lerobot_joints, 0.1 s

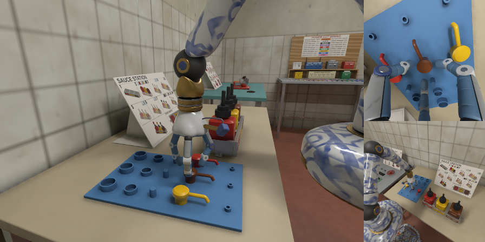R joints -26 40 -19 110 23 33 -49, 490 85 56, 0 0 -100, 75 66 0, 50, tips 0 -32 146, 29 17 146, -29 17 146. Torso joints 567. Base. Camera 346 524 314, 34 -90 -29, -94 -35 -2
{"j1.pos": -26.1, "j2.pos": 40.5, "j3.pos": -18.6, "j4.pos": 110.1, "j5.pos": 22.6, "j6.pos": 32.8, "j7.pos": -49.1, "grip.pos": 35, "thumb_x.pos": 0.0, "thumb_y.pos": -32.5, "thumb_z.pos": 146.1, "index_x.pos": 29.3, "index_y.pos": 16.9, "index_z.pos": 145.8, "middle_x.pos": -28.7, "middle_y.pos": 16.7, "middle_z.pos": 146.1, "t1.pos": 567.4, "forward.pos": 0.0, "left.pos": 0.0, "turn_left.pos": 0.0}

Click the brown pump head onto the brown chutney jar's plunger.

{"j1.pos": -25.0, "j2.pos": 42.5, "j3.pos": -17.4, "j4.pos": 109.8, "j5.pos": 23.3, "j6.pos": 30.9, "j7.pos": -49.8, "grip.pos": 31, "thumb_x.pos": 0.0, "thumb_y.pos": -28.5, "thumb_z.pos": 145.1, "index_x.pos": 24.3, "index_y.pos": 13.9, "index_z.pos": 144.8, "middle_x.pos": -23.7, "middle_y.pos": 13.7, "middle_z.pos": 145.1, "t1.pos": 567.4, "forward.pos": -0.1, "left.pos": 0.0, "turn_left.pos": 0.0}
